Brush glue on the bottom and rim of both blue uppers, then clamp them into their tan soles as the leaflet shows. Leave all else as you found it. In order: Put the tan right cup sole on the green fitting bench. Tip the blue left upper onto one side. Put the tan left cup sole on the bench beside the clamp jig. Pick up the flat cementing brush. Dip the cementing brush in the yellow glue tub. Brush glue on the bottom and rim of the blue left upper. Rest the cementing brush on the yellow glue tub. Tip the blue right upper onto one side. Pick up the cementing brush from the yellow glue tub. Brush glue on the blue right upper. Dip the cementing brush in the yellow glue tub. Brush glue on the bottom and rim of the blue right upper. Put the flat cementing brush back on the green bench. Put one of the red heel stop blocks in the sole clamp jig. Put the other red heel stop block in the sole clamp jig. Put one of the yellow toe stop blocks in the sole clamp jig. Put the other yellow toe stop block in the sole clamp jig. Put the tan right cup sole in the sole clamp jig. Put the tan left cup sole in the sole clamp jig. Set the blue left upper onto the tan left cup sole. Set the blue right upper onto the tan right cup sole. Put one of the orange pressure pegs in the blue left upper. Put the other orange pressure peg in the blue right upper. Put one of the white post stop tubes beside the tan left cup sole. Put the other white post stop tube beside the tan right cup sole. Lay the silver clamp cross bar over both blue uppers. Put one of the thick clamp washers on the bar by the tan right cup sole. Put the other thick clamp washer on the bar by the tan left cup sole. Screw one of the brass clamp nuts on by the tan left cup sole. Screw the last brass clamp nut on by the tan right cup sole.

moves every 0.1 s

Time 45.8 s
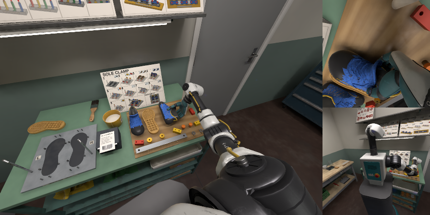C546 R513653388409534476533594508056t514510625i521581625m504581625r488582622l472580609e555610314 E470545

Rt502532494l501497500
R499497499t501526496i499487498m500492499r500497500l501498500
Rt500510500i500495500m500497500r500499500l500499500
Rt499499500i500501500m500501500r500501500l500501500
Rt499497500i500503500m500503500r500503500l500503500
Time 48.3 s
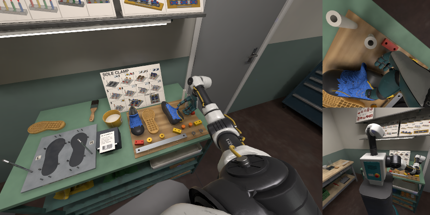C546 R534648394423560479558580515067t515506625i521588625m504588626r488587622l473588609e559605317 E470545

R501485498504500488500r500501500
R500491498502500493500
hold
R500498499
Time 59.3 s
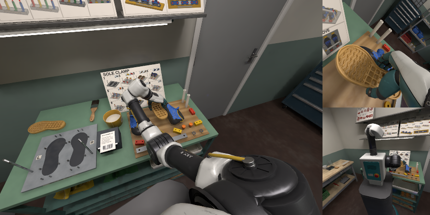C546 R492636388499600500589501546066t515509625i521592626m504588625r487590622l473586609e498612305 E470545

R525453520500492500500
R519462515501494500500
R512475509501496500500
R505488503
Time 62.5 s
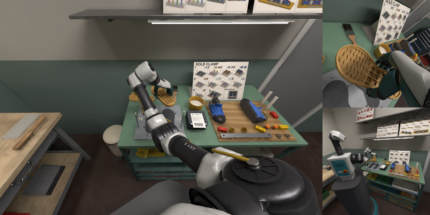C546 R499620395499600500584501554066t515509625i521592626m504588625r487590622l473586609e501607313 E470545

B531555533
B532557534
B530555533
B528551531
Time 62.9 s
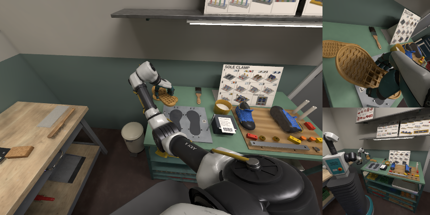C546 R501620395499600500584501554066t515509625i521592626m504588625r487590622l473586609e503607313 E470545

B526545528
B522538523
B516528517
B511519512
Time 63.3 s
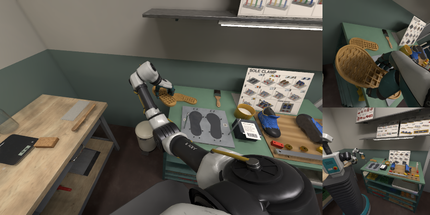C546 R502620395499600500584500554066t515509625i521592626m504588625r487590622l473586609e506607313 E470545

B505508506
hold
hold
hold
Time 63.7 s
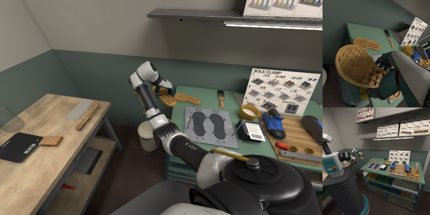C546 R501620395499600500584501554066t515509625i521592626m504588625r487590622l473586609e503608313 E470545

hold
hold
hold
hold
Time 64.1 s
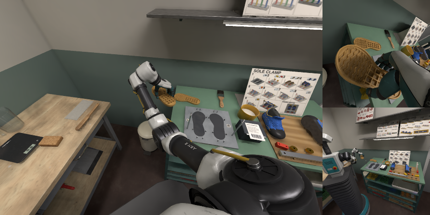C546 R500620395499600500584501554066t515509625i521592626m504588625r487590622l473586609e503607313 E470545

hold
hold
hold
R505507499501505500500
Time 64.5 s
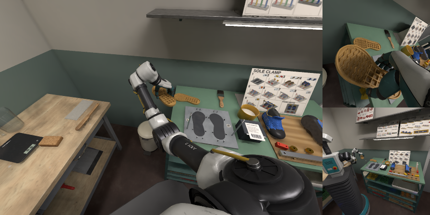C546 R501620395499600500584501554066t515509625i521592626m504588625r487590622l473586609e503607313 E470545

R511518499501511499500
R520531498501517499500
R526539498501522500500
R531546497501526500500i501485500m500489499
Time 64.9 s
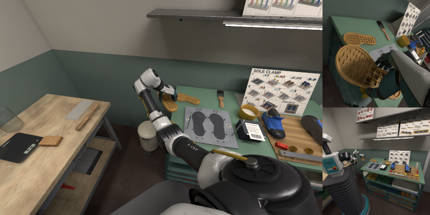C546 R508633395500600502594500533066t515509625i521592626m504588625r487590622l473586609e508610313 E470545

R532546496501528500500
R531543493500528500500
R528536492499526501500
R521530492499520501500
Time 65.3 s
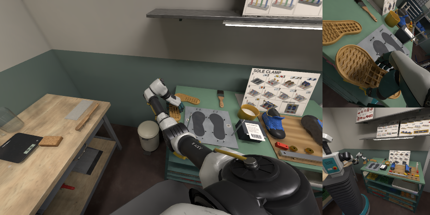C546 R521651393500600501600500494066t515509625i521592626m504588625r487590622l473586609e514610315 E470545

R514526494499513501500
R506523496499507500500
R501518498500502500500
R499510498
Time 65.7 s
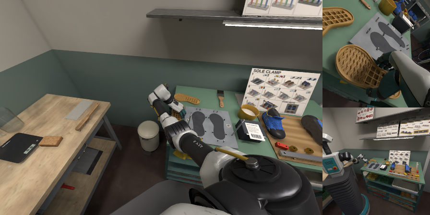C546 R525662392499600500598501482066t515509625i521592626m504588625r487590622l473586609e515609317 E470545

hold
hold
hold
hold
R500499499
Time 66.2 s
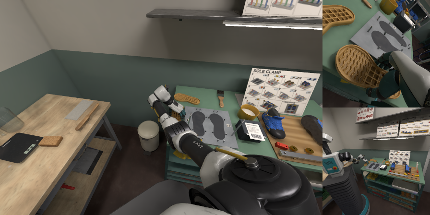C546 R525663392499600500598501482066t515509625i521592626m504588625r487590622l473586609e515609317 E470545

R500501499
R499502499
R499502499t502530495
R499502498
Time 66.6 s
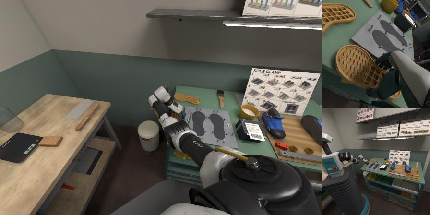C546 R525665392499600501598501482066t515509624i521592626m504588625r487590622l473586609e514609317 E470545

R500502498
R500498498
hold
hold
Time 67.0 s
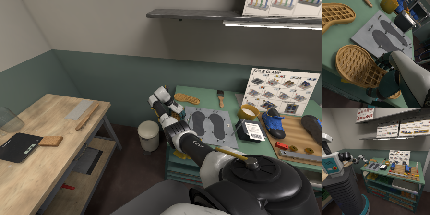C546 R525665392499600500598501482066t515509625i521592626m504588625r487590622l473586609e515609317 E470545

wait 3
Rt501518498i500491501m500493500r500498500
Rt500503500i500498500m500499500r500499500
Rt500498500i500502500m500502500r500502500l500501500
Rt500496500i500504500m500504500r500504500l500502500
Rt500490500i500507500m500507500r500508500l500506499
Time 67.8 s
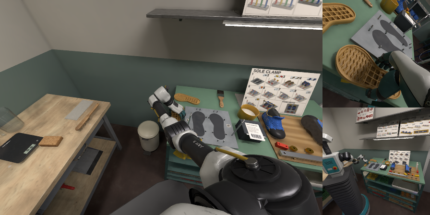C546 R525665392499600500598501482073t515506625i521596626m504591626r487593622l473588609e515609317 E470545

Rt500490500i500506500r500505500
R499497499t500494500i499500500m500502500r500500499l500505498
Rt500500499i500495500r500498500l500504499
Rt500502500i500494500r500498500
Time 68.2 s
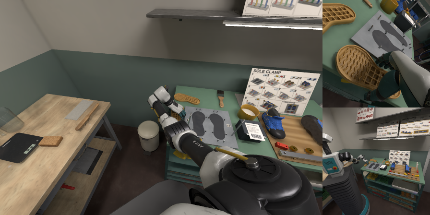C546 R524665392499600500598501482081t515499624i521596626m504595626r487595621l473595607e514609317 E470545

R500498498
hold
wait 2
R500497499
R500491499
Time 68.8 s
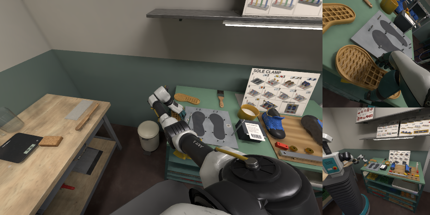C546 R525664392499600500598501482080t515499624i521594626m504594626r487595621l473594607e515609317 E470545

R500478499
R505466503502500500500
R518457514506499499500
R530454523510497498500
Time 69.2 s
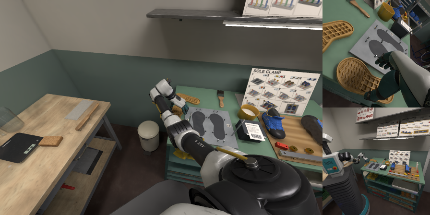C546 R530650396500600506599501483080t515499624i521594626m504594626r487595621l473594607e517609318 E470545

R537453528512497498500
R538455529513497498500
R539454529513496498500
R539454527514496498500
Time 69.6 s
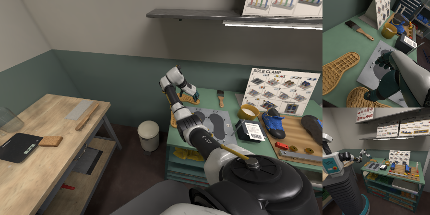C546 R546632409502597524599501489080t515499624i521594626m504594626r487595621l473594607e527605322 E470545

R540453526515496498500
R540453525515496498500
R540453525515496498500
R536457522515496498500
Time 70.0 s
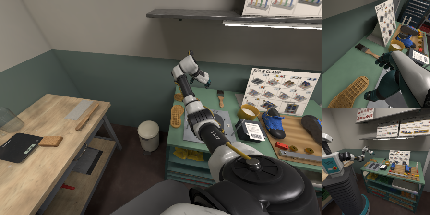C546 R562613422502590544600500495080t515499624i521594626m504594626r487595621l473594607e538600326 E470545

R529465517512497499500
R520475511508498499500
R509486504
hold
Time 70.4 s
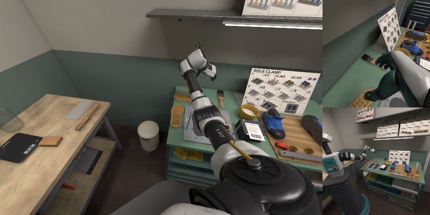C546 R569605426502585552600500497080t515499624i521594626m504594626r487595621l473594607e544597327 E470545

R499498498501500500500
hold
hold
B503499492
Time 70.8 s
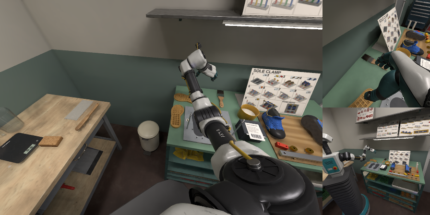C546 R569605426501585553600500497080t515499624i521594626m504594626r487595621l473594607e544597327 E470545

B508498476
B514497459
B519496446
B521496441
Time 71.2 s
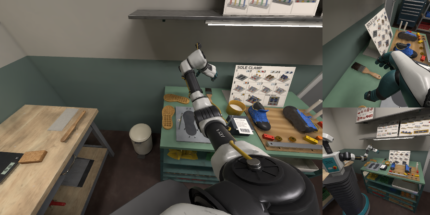C546 R569605426502585553600500497080t515499624i521594626m504594626r487595621l473594607e543597328 E470545

B520496442
B517496451
B512497465
B505499484
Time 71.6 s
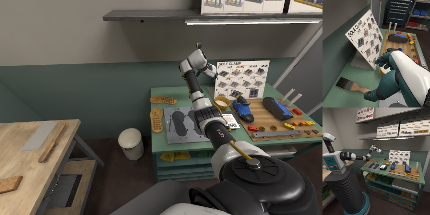C546 R570605426501585553600500497080t515499624i521594626m504594626r487595621l473594607e545597326 E470545

hold
hold
hold
hold
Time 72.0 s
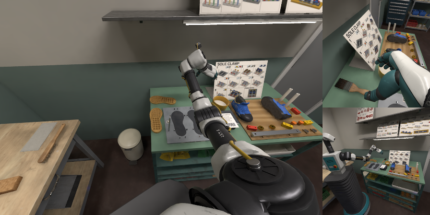C546 R569605426501585553600500497080t515499624i521594626m504594626r487595621l473594607e545597327 E470545

hold
hold
hold
hold
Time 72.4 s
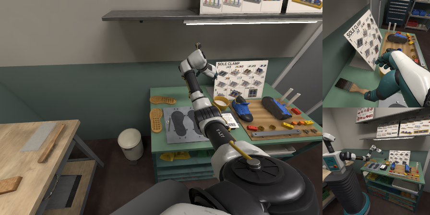C546 R569605426501585553600500497080t515499624i521594626m504594626r487595621l473594607e544597327 E470545

hold
hold
R499499499
R499504499e501505501
R499510498e501512501
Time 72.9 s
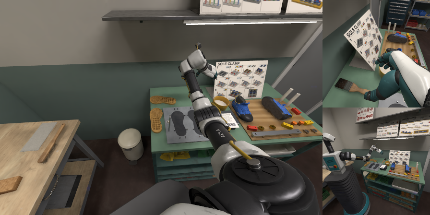C546 R569605426502585553600500497080t515499624i521594626m504594626r487595621l473594607e544597327 E470545

R500518498e502520501
R500521498e502523501
R500525498e502525500
R500522498e502523501
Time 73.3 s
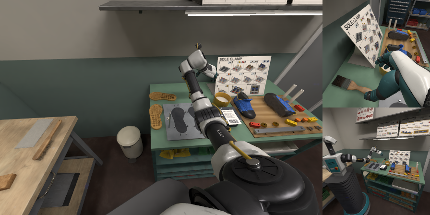C546 R570607425502585553600500497080t515499624i521594626m504594626r487595621l473594607e546598326 E470545

R500519499500500500500e502521502
R499518499e501521502
R499517498e501521502
R499517498e502522502
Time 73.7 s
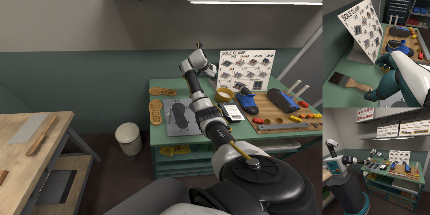C547 R571607423502585552600500497080t515499624i521594626m504594626r487595621l473594607e547599324 E470545

R500519498e502523502
R500520499e502523502
R500518499e502522502
R499517498e502522503
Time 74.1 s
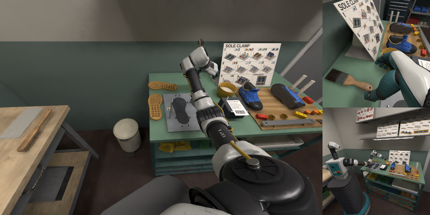C548 R573606420502585552600500497080t515499624i521594626m504594626r487595621l473594607e550599322 E470545

R499518498e503523502
R500517498e503523503
R500517498e504523503
R500514498e503522504
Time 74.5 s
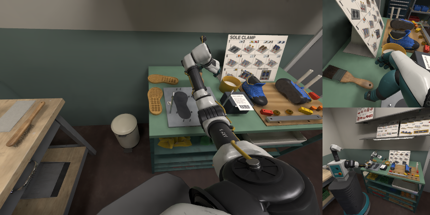C550 R575605417502585552600500497080t515499624i521594626m504594626r487595621l473594607e553599319 E470545

R500509498e503518504
hold
hold
hold
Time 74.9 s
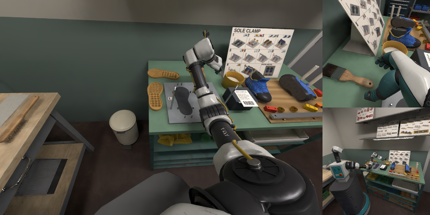C551 R576601414502585553600500497080t515499624i521594626m504594626r487595621l473594607e555598318 E470545

hold
hold
hold
Ri500501500
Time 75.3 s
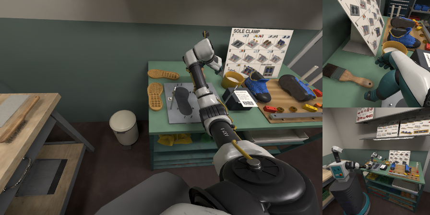C551 R576602415502585552600500497080t515499624i521594626m504594626r487595621l473594607e555599318 E470545

Rt500498500i499503500m500491499r500496500l499501500
Rt500494500i497507500m500470487r500476495l501487503
Rt500491499i495509499m501454466r501453475l504459496
Rt500491499i495508498m502461454r502452452l507445471
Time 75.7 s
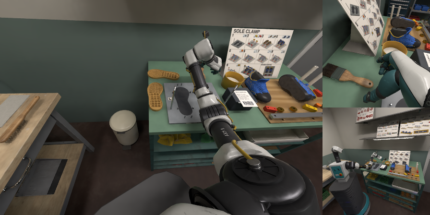C551 R576602415502585553600500497072t515492624i517603625m505554603r486556607l474564609e555599318 E470545

Rm502481467r504473454l505462452
Rm501495486r502492471l503486459
Rm500499494r500499493l499502481
Rm500500495r500500498l500502495
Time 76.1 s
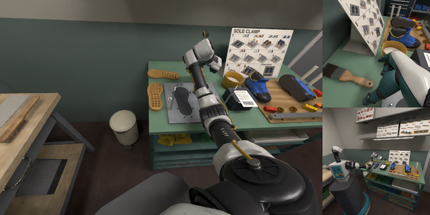C551 R576602415502585552600500497071t515488623i515606624m506544577r490540569l478539562e555599318 E470545

R500502499t500513501i500491502m500500496r500500497l500501497
R500514499501500500500t500517502i500488502
R500523500t500515501i500487501r500500498
R500526500t500512500i500489500
